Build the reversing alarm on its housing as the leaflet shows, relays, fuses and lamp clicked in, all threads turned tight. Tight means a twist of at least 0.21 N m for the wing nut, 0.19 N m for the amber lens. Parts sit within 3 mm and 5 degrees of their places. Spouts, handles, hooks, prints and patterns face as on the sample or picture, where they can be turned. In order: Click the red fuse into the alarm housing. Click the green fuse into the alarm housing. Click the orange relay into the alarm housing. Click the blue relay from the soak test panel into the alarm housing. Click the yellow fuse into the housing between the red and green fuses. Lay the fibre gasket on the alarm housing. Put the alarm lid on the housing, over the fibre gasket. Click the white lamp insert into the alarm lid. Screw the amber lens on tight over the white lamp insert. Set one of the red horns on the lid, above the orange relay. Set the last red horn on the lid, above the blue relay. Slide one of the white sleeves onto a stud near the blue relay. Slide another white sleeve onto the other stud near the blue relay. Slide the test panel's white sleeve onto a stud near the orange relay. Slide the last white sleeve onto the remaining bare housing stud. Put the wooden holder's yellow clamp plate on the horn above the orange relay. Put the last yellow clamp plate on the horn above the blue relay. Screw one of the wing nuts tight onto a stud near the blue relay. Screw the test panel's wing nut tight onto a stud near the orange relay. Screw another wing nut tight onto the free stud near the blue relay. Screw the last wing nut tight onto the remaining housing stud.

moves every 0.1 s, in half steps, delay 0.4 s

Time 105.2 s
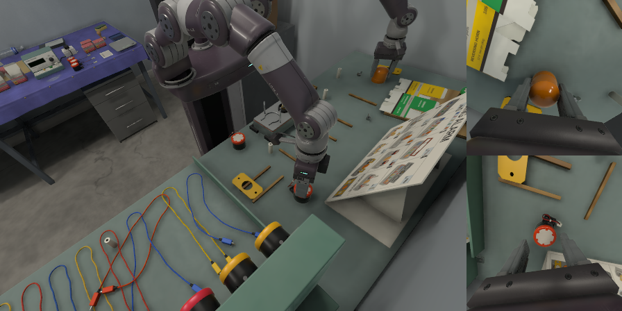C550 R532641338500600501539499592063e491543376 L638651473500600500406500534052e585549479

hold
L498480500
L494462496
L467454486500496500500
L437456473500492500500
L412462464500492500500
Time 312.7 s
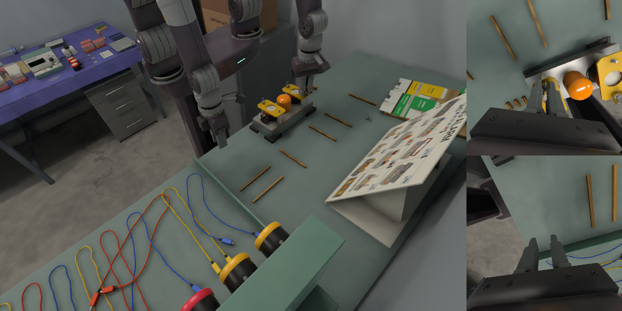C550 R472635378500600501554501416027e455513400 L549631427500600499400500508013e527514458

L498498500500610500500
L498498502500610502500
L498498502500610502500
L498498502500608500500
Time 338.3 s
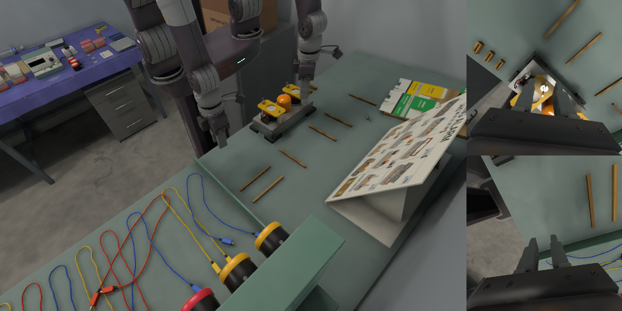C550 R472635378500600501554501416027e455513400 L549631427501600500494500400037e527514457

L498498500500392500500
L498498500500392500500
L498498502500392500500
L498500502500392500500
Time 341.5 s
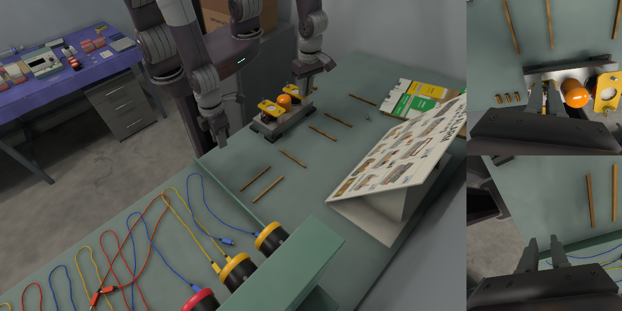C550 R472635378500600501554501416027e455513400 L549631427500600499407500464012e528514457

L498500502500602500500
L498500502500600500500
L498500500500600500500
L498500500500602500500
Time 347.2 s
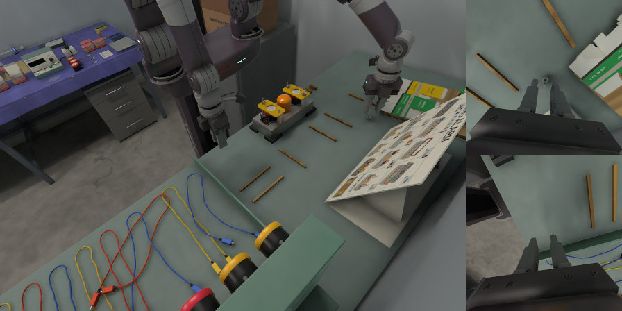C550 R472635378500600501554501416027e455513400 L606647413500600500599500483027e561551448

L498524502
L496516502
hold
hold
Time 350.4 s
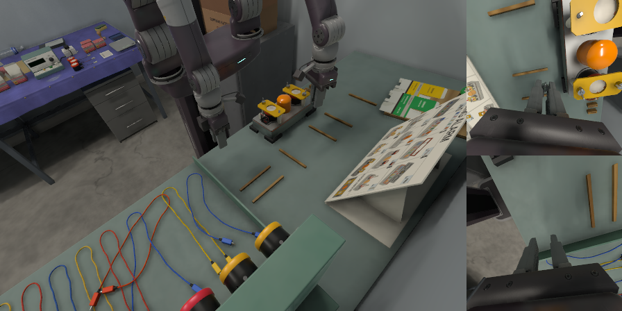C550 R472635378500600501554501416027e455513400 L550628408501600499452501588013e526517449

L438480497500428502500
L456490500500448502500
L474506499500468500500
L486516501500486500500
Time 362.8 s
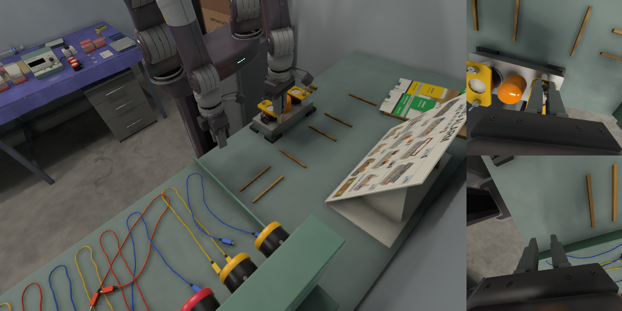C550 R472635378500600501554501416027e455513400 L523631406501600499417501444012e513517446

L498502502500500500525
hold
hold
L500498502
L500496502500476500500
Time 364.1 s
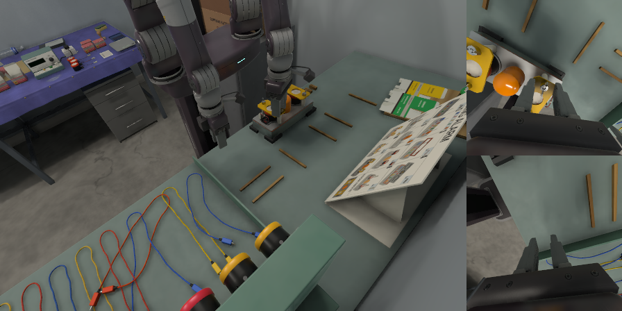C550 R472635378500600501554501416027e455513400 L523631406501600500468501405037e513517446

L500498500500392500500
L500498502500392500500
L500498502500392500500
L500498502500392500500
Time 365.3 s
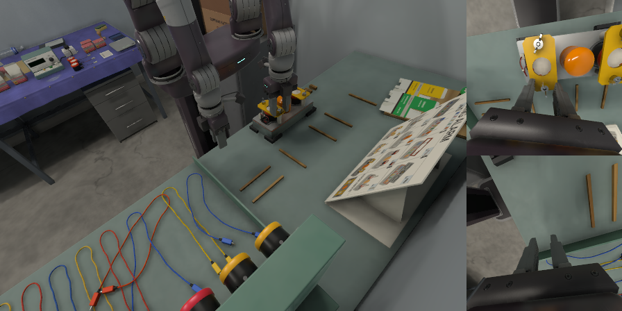C550 R472635378500600501554501416027e455513400 L523631405499600499583501555037e514517446

L500498504500390500500
L498498504500392500500
L498500502500392500500
L500500502500392500500
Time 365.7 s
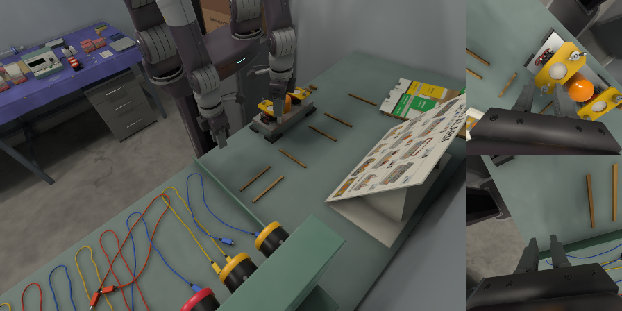C550 R472635378500600501554501416027e455513400 L523631406500600499516501599037e514517446

L500498502500392500500
L498498502500392498500
L498498502500392498500
L500498504500416500500
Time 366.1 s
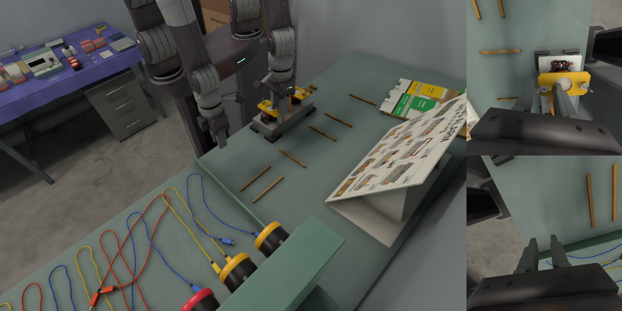C550 R472635378500600501554501416027e455513400 L523631406500600499438501578037e513517446

L500498502500460500500
hold
hold
L500498502500502500463
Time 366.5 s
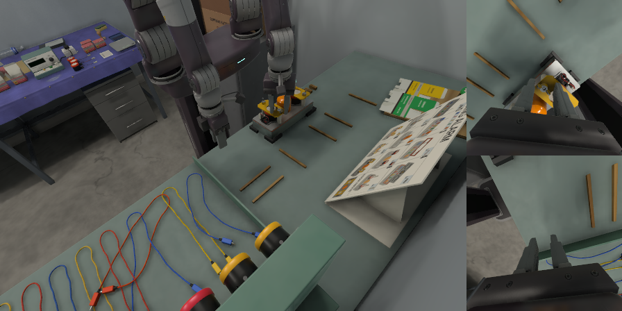C550 R472635378500600501554501416027e455513400 L523631406501600499400501510037e513517446

hold
hold
L498500504
L498500504498524500500
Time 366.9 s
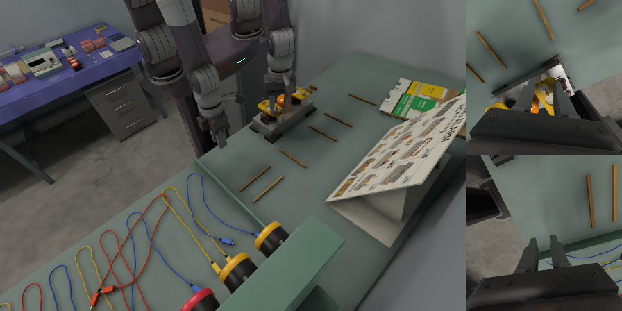C550 R472635378500600501554501416027e455513400 L523631406501600500400501500037e513517446

L498500504500568500500
L498502504500598500500
L500502502500608500500
L500502502500608500500
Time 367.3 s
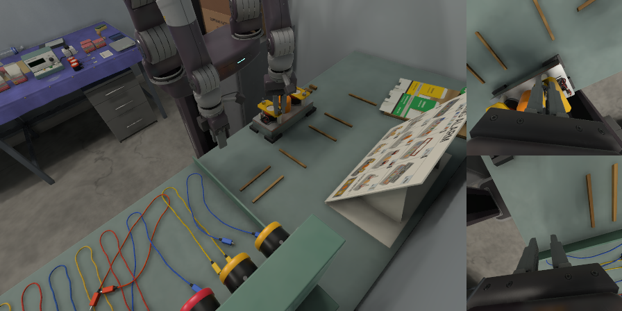C550 R472635378500600501554501416027e455513400 L523631406501600499400501503012e513517446

L500502502500610500500
L500502502500608500500
L500502502500610500500
L500502502500608500500
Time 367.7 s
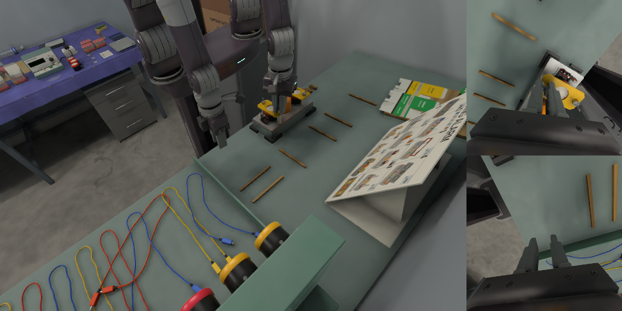C550 R472635378500600501554501416027e455513400 L523631406501600499427501568012e513517446

L498502502500608500500
L498502500500608500500
L498502500500610500500
L498502500500610500500
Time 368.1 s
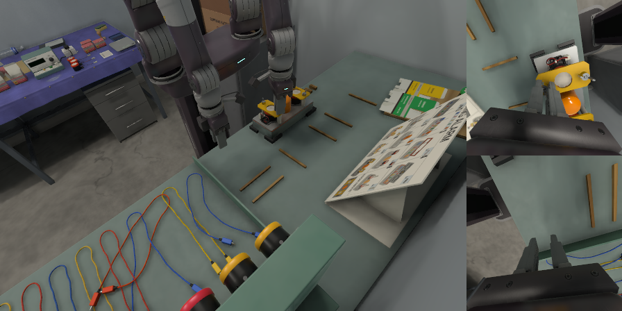C550 R472635378500600501554501416027e455513400 L523631406500600499501501600012e513517446

L498502500500610500500
L498502500500610500500
L498502500500610500500
L498502500500608500500
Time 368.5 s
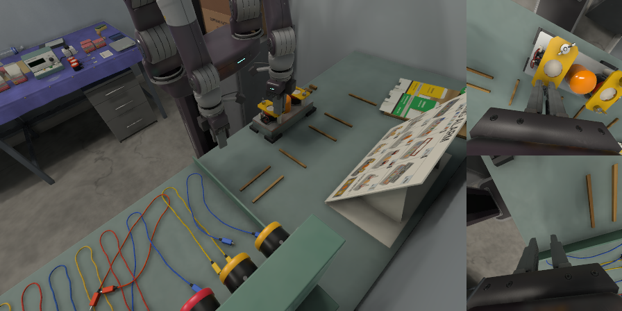C550 R472635378500600501554501416027e455513400 L523631406500600499574501567012e514517446

L496502500500608500500
L496502502500608500500
L496502502500610500500
L496502502500610500500
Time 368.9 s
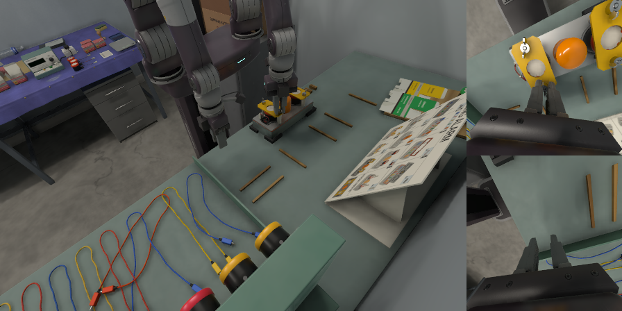C550 R472635378500600501554501416027e455513400 L523631406499600500600501490012e514518446

L496502502500610500500
L496502502500608500500
L496502502498608500500
L496502502498610500500
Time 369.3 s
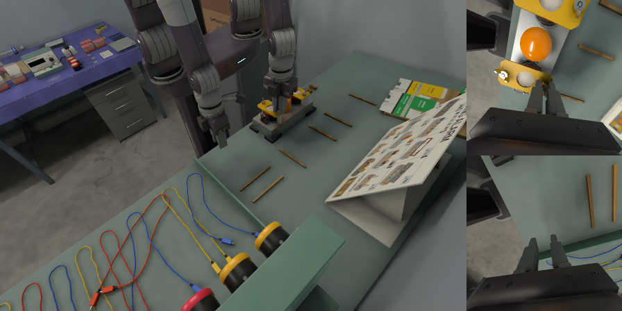C550 R472635378500600501554501416027e455513400 L523631406500600501560501420012e513518445

L496502502500610500500
L496502504500610500500
L498502504500610500500
L498502504500584500500
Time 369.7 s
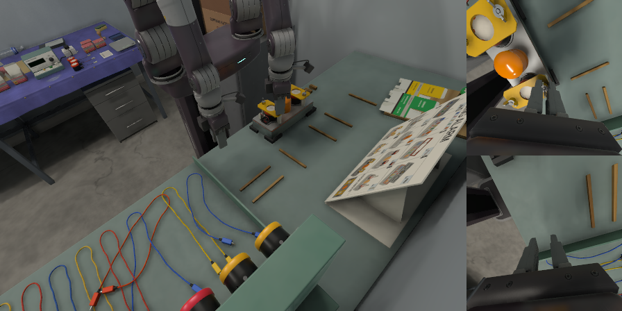C550 R472635378500600501554501416027e455513400 L523631406501600500483500402012e513518445

L498502504500540500500
hold
hold
L498502504500500502525
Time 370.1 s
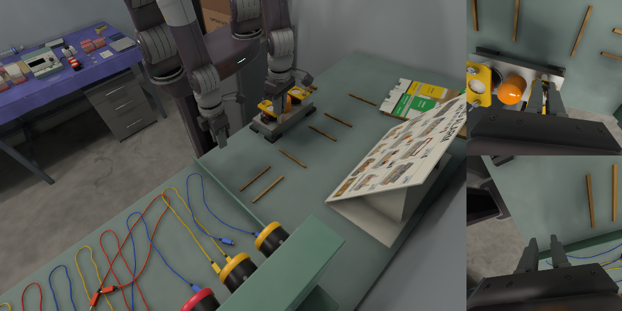C550 R472635378500600501554501416027e455513400 L523631406501600500417501445012e513517446

hold
hold
hold
L498498502500492500500
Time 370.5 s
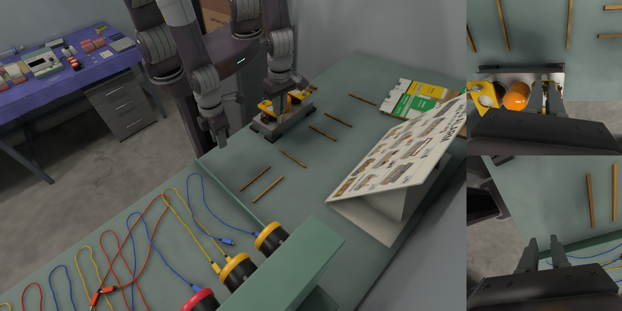C550 R472635378500600501554501416027e455513400 L523631406502600500412501453012e513518446

L498496502500454500500
L500496500500412498500
L500498502500394498500
L498498502500392500500
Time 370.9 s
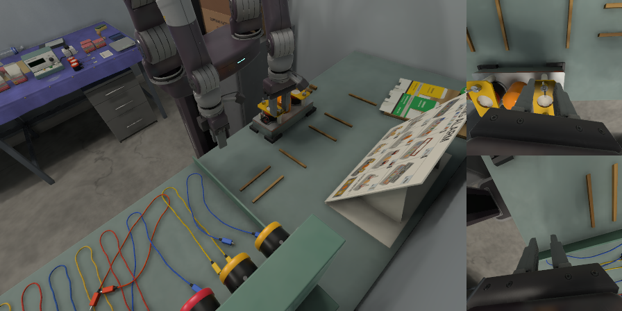C550 R472635378500600501554501416027e455513400 L523632406501600500412501453037e513518445

L498498502498392500500
L500498500500392500500
L500500502500392500500
L500500502500392500500
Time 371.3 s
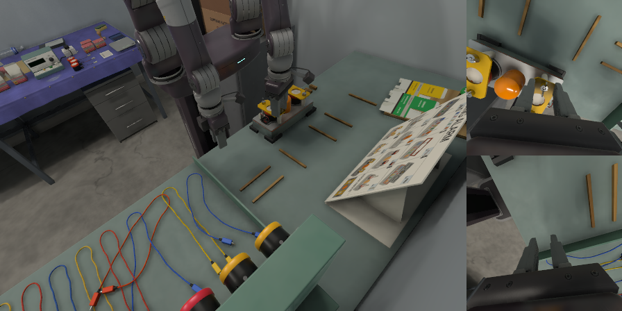C550 R472635378500600501554501416027e455513400 L523631406501600500458501409037e513518445

L498498502500392500500
L498498502500392500500
L500498502500392500500
L500498502500392500500
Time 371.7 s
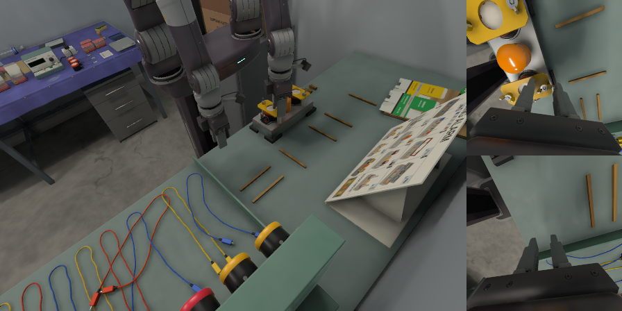C550 R472635378500600501554501416027e455513400 L523632406500600500539500408037e513518445

L500498500500392500500
L500500500500392500500
L500500502500392500500
L500498504500392500500
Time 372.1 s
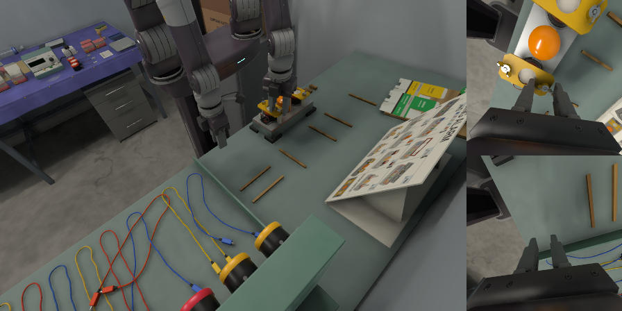C550 R472635378500600501554501416027e455513400 L523631406500600500594500466037e513518446

L500498502500392500500
L500498502500390500500
L500498502500392500500
L500498502500392500500
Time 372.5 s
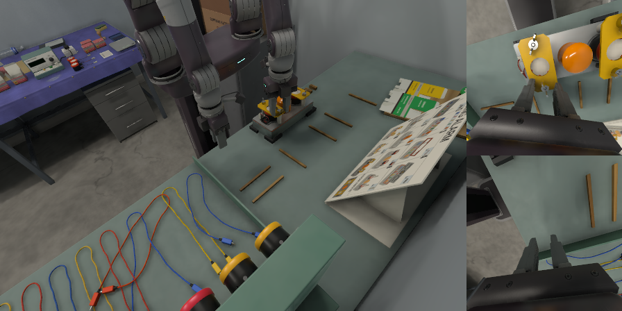C550 R472635378500600501554501416027e455513400 L523632405500600500589501546037e513518446

L500498502500392500500
L500498504500392500500
L500498504500392500500
L500500502500392500500
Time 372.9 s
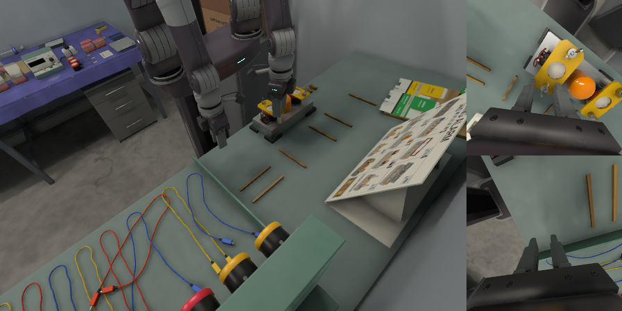C550 R472635378500600501554501416027e455513400 L523631406500600499526501597037e514518446

L498500502500392498500
L498498502500392498500
L498498502500392500500
L500498502500400500500
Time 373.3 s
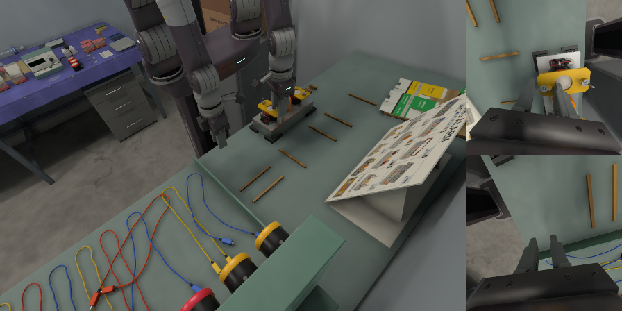C550 R472635378500600501554501416027e455513400 L523631406500600499446500584037e514518446

L500498502500438498500
L500498502498478498500
hold
L498500504500500500463
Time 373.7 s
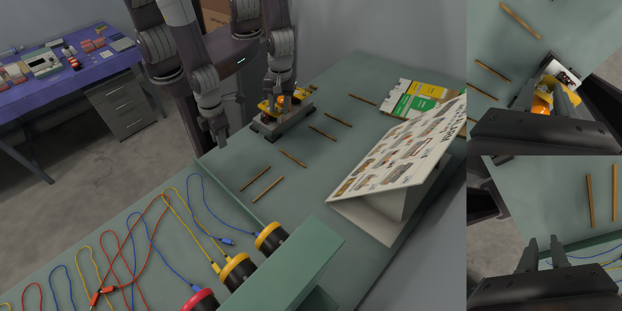C550 R472635378500600501554501416027e455513400 L523631406500600500402500518037e513518446

hold
hold
L498500504
L498500504500508500500
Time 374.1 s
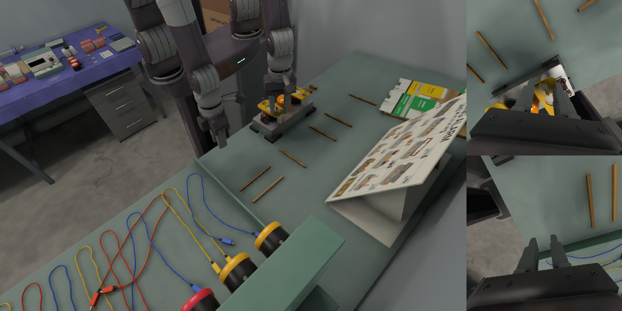C550 R472635378500600501554501416027e455513400 L523631406501600499400501499035e513517446

L498500504500548500500
L498500504500588500500
L500502502502606500500
L500502502502610500500
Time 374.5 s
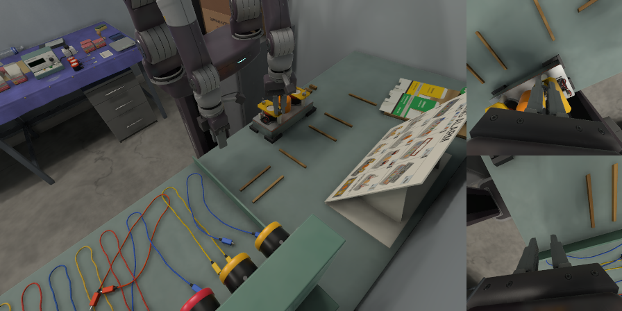C550 R472635378500600501554501416027e455513400 L523631406501600499400501500013e513517446

L500502502500608502500
L500502502500608502500
L500502502500608500500
L500502502500610500500
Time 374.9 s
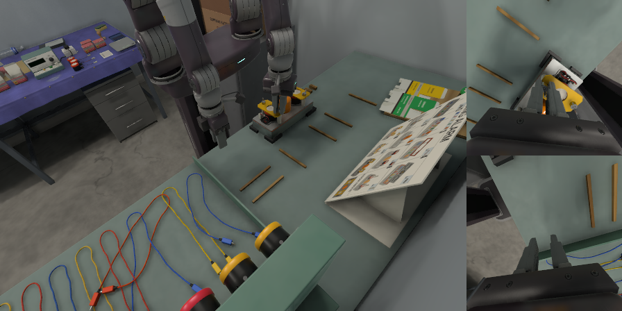C550 R472635378500600501554501416027e455513400 L523631406501600499420501561013e513517446

L500502502500610500500
L498502500500608500500
L498502500500608500500
L498502500500610500500
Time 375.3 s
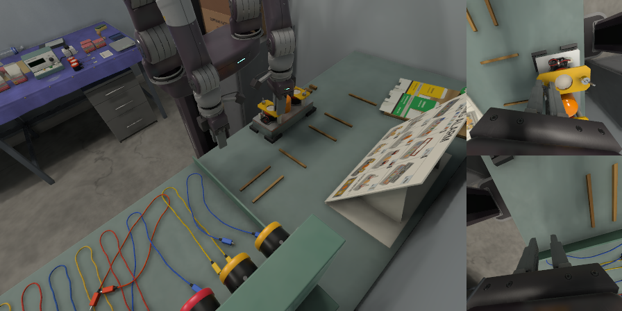C550 R472635378500600501554501416027e455513400 L523631406500600499490501600012e513517446

L498502500500610500500
L498502500500608500500
L498502500500608500500
L498502500500610500500
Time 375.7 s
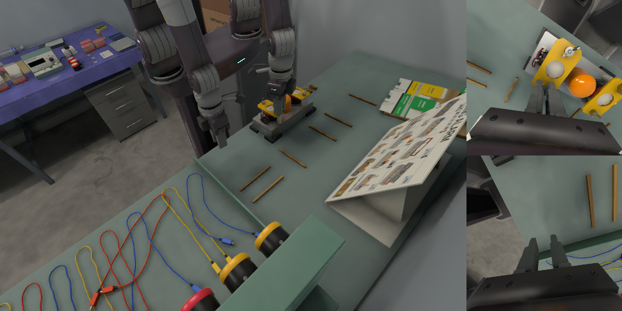C550 R472635378500600501554501416027e455513400 L523631406500600499567501574012e513518446

L498502500500608500500
L496500500500608500500
L496502502500610500500
L496502502500610500500
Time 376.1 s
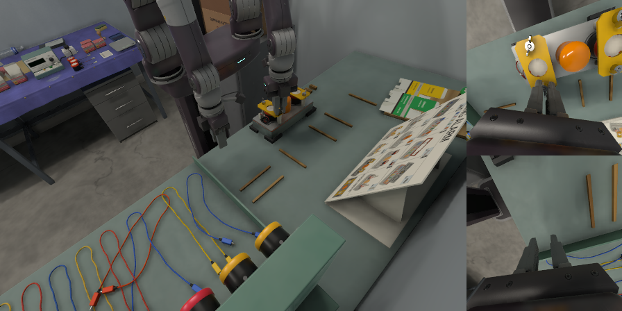C550 R472635378500600501554501416027e455513400 L523632406500600500600500501012e514518445

L496502502500610500500
L496502502500610500500
L496502502500608500500
L496502502500608500500
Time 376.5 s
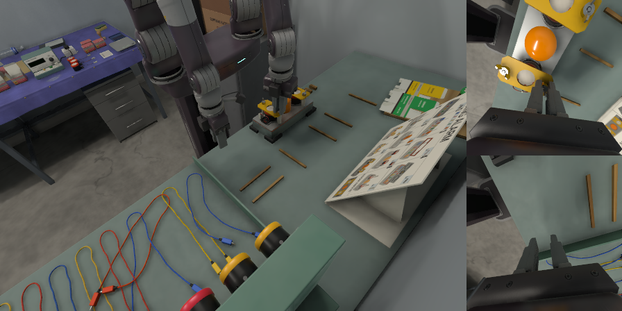C550 R472635378500600501554501416027e455513400 L523632406500600500568500427012e513518445

L496502502500610500500
L496502502500608500500
L498502504500608502500
L498502504500602502500
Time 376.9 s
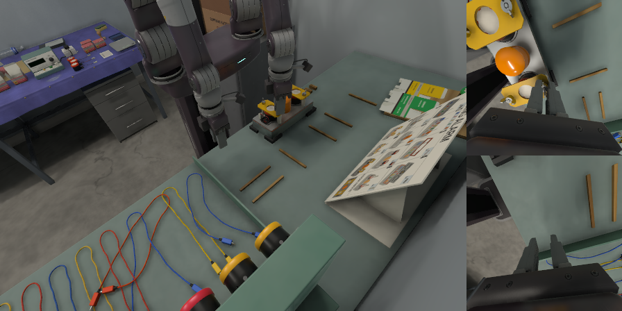C550 R472635378500600501554501416027e455513400 L523632406501600500493501400012e513518445

L498502504500564502500
L498502504500524500500
hold
hold
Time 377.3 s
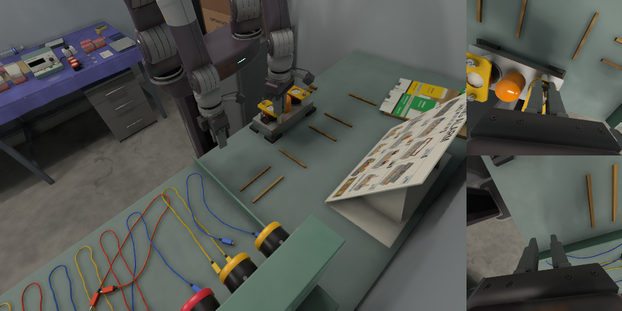C550 R472635378500600501554501416027e455513400 L523632406501600500422501437012e513518445

L498502504500498502525
hold
hold
L498502504500500500500
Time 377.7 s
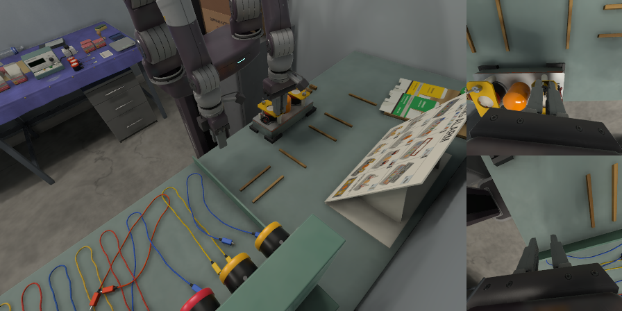C550 R472635378500600501554501416027e455513400 L523632406501600500411501454012e513518445

hold
hold
L498498502498492500500
L498496502500454500500
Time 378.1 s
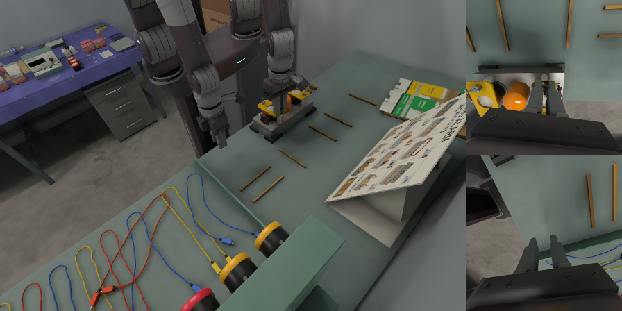C550 R472635378500600501554501416027e455513400 L523632406501600500412501453012e513518445

L500496500500414500500
L500498500500394500500
L500498502500392500500
L498498502500392500500
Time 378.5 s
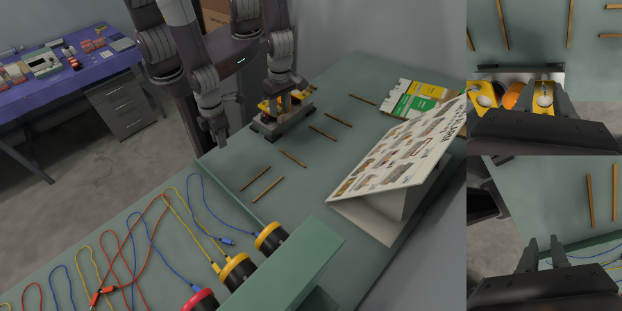C550 R472635378500600501554501416027e455513400 L523632406501600500415501447037e513518445

L498498502500390500500
L500498502500392500500
L500500502500392500500
L500500502500392500500
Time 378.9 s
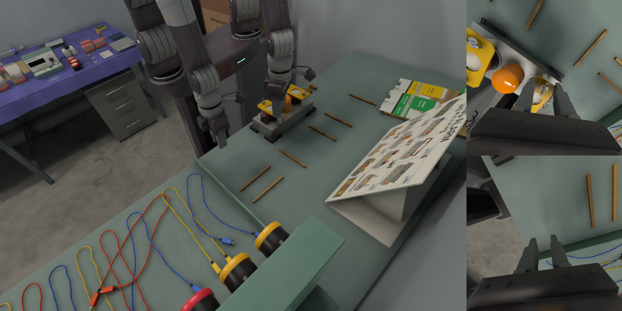C550 R472635378500600501554501416027e455513400 L523632406501600500478500403037e513518445

L500498502500392500500
L498498500500392500500
L498498500502394500500
L500498502502392500500
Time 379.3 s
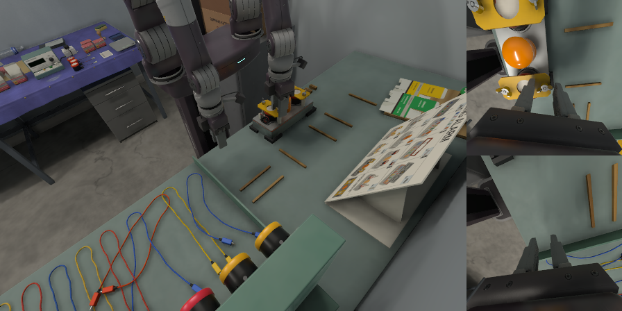C550 R472635378500600501554501416027e455513400 L523632406500600500557500418037e513518445

L500500502500392500500
L500500502500392500500
L500498502500392500500
L500498502500392498500
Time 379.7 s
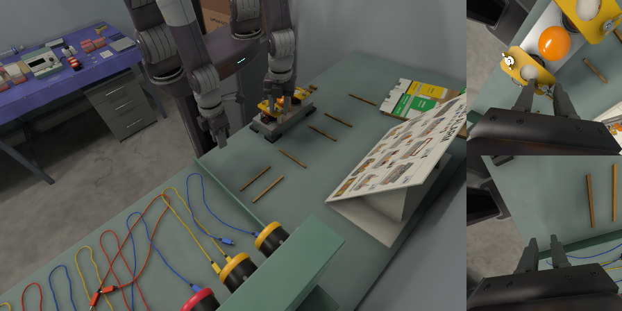C550 R472635378500600501554501416027e455513400 L523632405500600501599501486037e513518445

L500498502500392498500
L500498502500392500500
L500498504498392500500
L500498504498392500500
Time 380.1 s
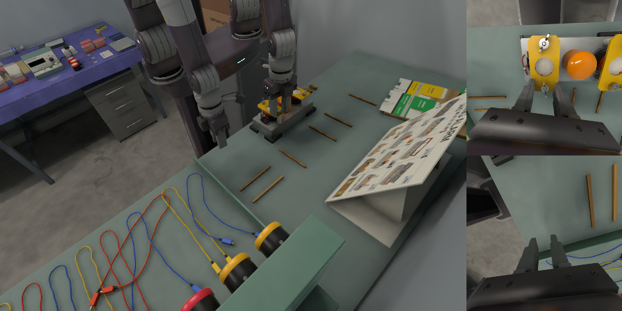C550 R472635378500600501554501416027e455513400 L523632405499600500577501564037e513518445

L500498502500392500500
L500500502500392500500
L500500502500394500500
L498498502500392500500
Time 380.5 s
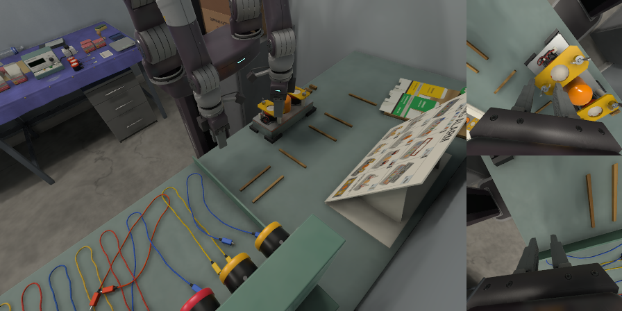C550 R472635378500600501554501416027e455513400 L523632406500600499505501600037e513518446

L498498502500390500500
L500498502500392498500
L500498504500400498500
L498498502500438500500
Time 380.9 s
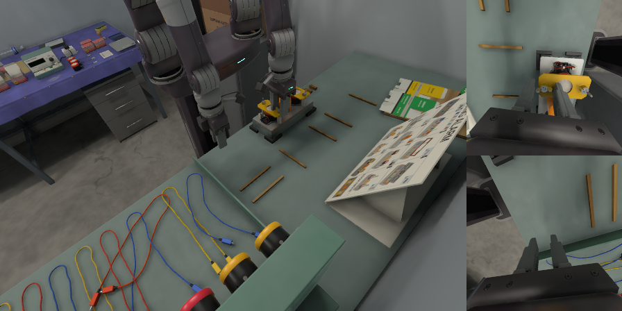C550 R472635378500600501554501416027e455513400 L523632406500600499430501572037e513518445

L498498502500480500500
hold
L500498502500500500463
hold
